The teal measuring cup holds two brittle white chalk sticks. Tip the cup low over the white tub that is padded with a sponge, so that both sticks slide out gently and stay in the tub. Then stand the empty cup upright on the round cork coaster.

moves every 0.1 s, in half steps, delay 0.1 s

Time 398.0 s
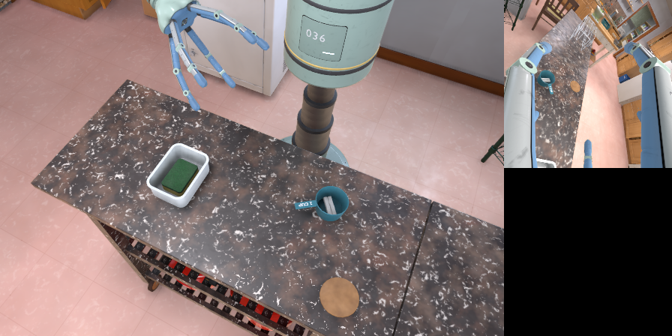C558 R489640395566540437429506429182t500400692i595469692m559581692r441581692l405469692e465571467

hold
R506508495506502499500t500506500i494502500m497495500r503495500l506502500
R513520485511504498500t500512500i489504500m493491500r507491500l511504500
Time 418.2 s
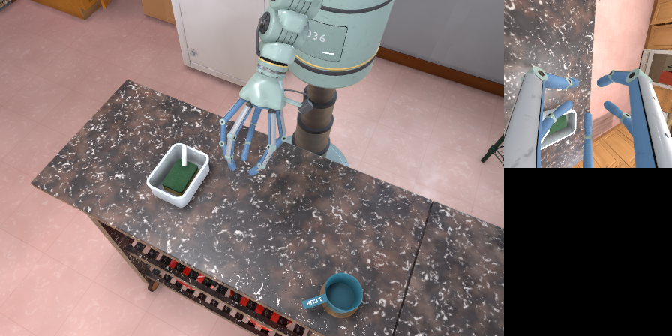C558 R492676368472581448408462492057t500465691i533489691m521528691r480528691l467489691e531564417

R412474557500510500500
R412474557501510498500
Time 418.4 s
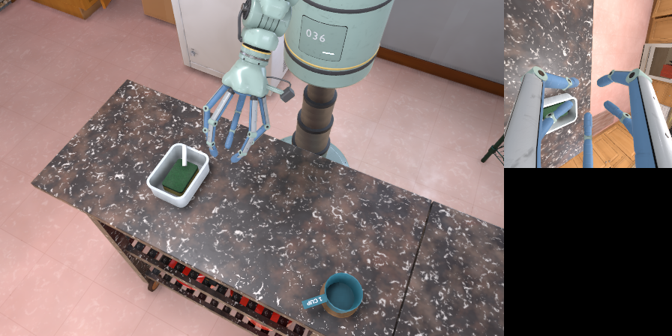C558 R480673376470581450407462496057t500465691i533489691m521528691r480528691l467489691e522560423

R412476560503510500500
R412480557502512501500
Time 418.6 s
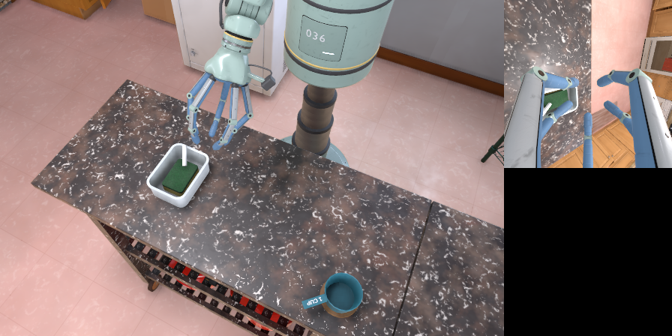C558 R473671381469581451407463498057t500465691i533489691m521528691r480528691l467489691e513557430

R412484557502512501500e433488555
R413488556502510501500e431492559
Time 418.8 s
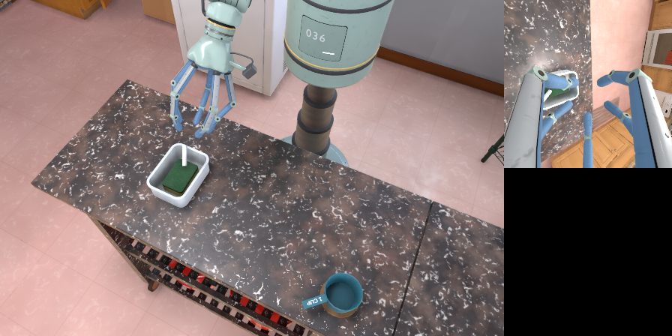C558 R461669389466582453407463502057t500465691i533489691m521528691r480528691l467489691e505556436

R425490549500508500500e439496554
R447496536501506498500e458498538
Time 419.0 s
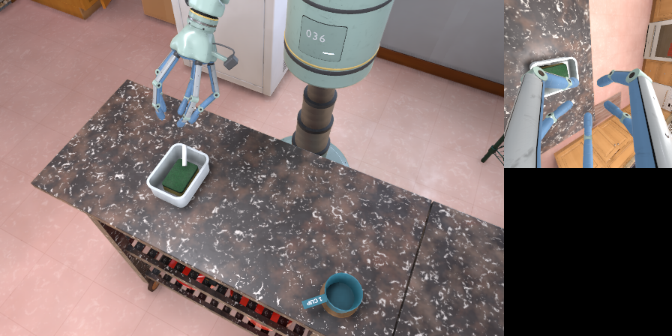C558 R454668393465582454407463504057t500465691i533489691m521528691r480528691l467489691e497555443

R469498522502504501500e478500521
R485496507
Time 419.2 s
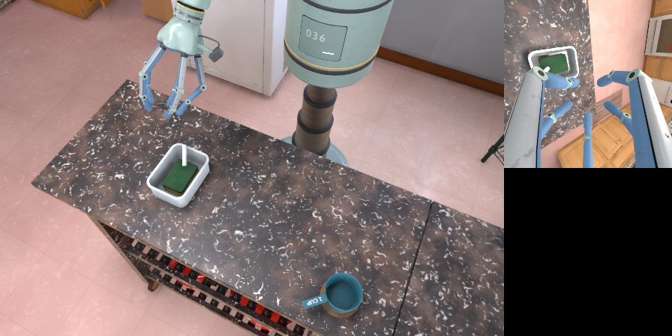C558 R449668397465582455407464506057t500465691i533489691m521528691r480528691l467489691e494555446

hold
R498498499500502500500
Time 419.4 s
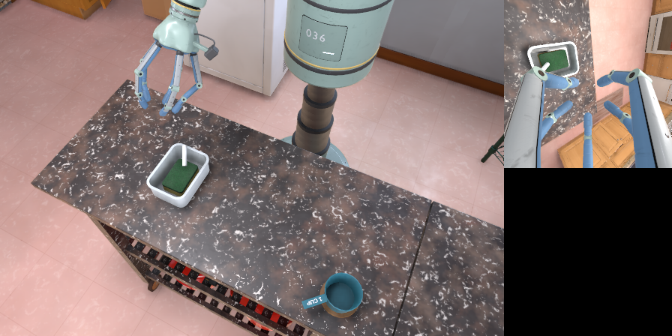C558 R448667397464582455407463506057t500465691i533489691m521528691r480528691l467489691e494555446

hold
R500500500
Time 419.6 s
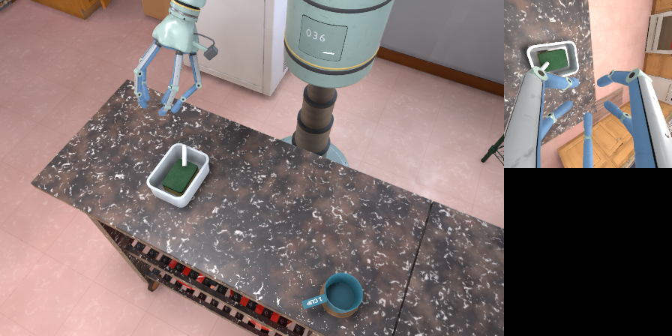C558 R448667397464582455407463507057t500465691i533489691m521528691r480528691l467489691e494555446

hold
hold
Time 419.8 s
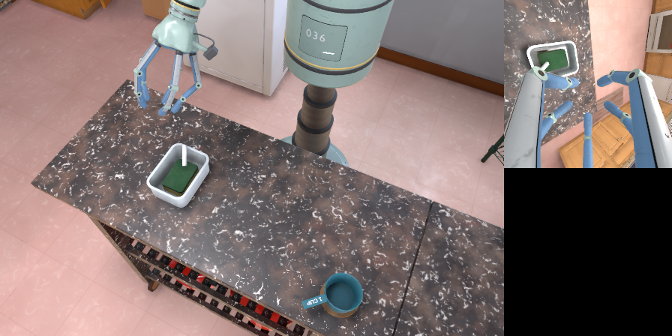C558 R448667397464582455407463507057t500465691i533489691m521528691r480528691l467489691e494555446

hold
hold
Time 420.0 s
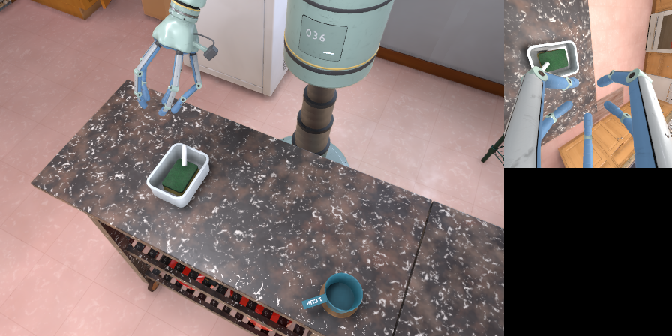C558 R448667397464582455407463507057t500465691i533489691m521528691r480528691l467489691e494555446

hold
hold
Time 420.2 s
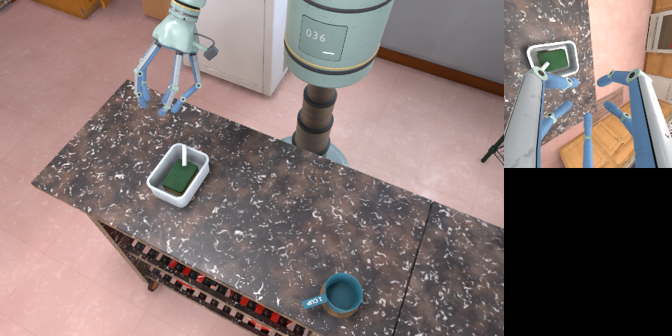C558 R448667397464582455407463507057t500465691i533489691m521528691r480528691l467489691e494555446

hold
hold
